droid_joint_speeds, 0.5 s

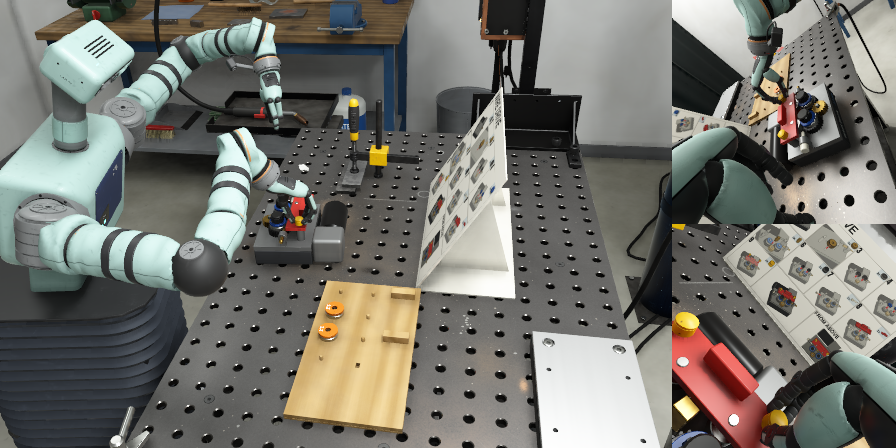R joints 94 46 -57 114 96 -118 123, 530 -38 103, 1 7 -100, 100 0 1, 9, tips 11 29 104, 18 50 106, 3 52 105. L joints 86 94 -46 110 150 -85 -2, 468 248 192, 0 0 -100, -36 93 0, 18, tips 12 -18 104, 13 -61 106, 5 -36 62. Torso joints 150. Camera 640 -1135 814, -2 83 -55, 100 -1 -5

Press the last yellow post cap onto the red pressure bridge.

[-0.02, -0.01, 0.00, -0.01, -0.04, 0.02, -0.02, 1.00, 0.000, 0.000, 0.000, 0.000, 0.000, 0.000, 0.000, 0.000, 0.000, 0.00, -0.01, 0.00, -0.01, 0.00, -0.01, 0.00, 0.78, 0.000, 0.000, 0.000, 0.000, 0.000, 0.000, 0.000, 0.000, 0.000, 0.000]
